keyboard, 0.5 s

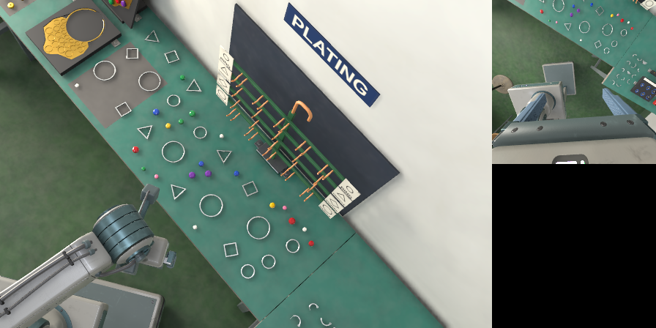R -110 990 131, 0 100 0, 97 0 -24, 110. Base. Camera 1485, 9 95 30, 100 -9 0

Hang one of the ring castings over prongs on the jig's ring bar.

> w1 B 79 7 10.9
